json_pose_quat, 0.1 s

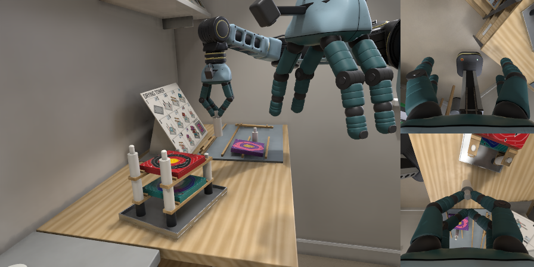R 430 -434 224, 0 0 -100, 81 -58 -1, 6, tips 18 -11 130, 19 12 131, -19 7 129, -19 -4 129. L 498 40 302, 0 0 -100, 0 -100 0, 112, tips 19 66 131, 19 -66 131, -19 -66 131, -19 66 131. Base. Camera 739 295 372, -31 -91 -26, -94 34 -6
{"right": {"position": [0.430, -0.434, 0.224], "rotation": [0.003, -0.890, -0.456, 0.001], "gripper": 0.006, "thumb": [0.018, -0.011, 0.130], "index": [0.019, 0.012, 0.131], "middle": [-0.019, 0.007, 0.129], "ring": [-0.019, -0.004, 0.129]}, "left": {"position": [0.498, 0.040, 0.302], "rotation": [0.001, -1.000, 0.000, 0.000], "gripper": 0.112, "thumb": [0.019, 0.066, 0.131], "index": [0.019, -0.066, 0.131], "middle": [-0.019, -0.066, 0.131], "ring": [-0.019, 0.066, 0.131]}, "base": [0.000, 0.000, 0.000]}

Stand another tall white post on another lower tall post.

{"right": {"position": [0.480, -0.393, 0.216], "rotation": [0.000, -0.889, -0.457, -0.002], "gripper": 0.000, "thumb": [0.018, 0.001, 0.126], "index": [0.019, -0.006, 0.122], "middle": [-0.019, -0.006, 0.123], "ring": [-0.019, 0.007, 0.122]}, "left": {"rotation": [0.001, -1.000, 0.000, 0.001]}}
